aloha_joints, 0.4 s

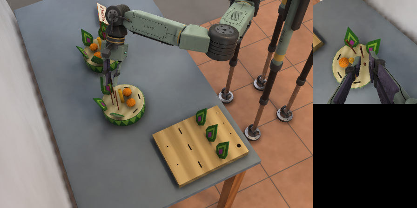R joints -48 108 87 99 105 93 -98, 831 59 898, 41 38 -83, 72 -69 4, 18. Torso joints 553. Base. Camera 933 844 1913, -17 -51 -84, -90 42 -7
[-0.832, 1.893, 1.512, 1.730, 1.841, 1.622, -1.704, 0.15, 0.553, 0.000, 0.000, 0.000]

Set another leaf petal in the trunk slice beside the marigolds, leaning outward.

[-0.834, 1.921, 1.481, 1.711, 1.810, 1.643, -1.679, 0.15, 0.553, 0.000, 0.000, 0.000]
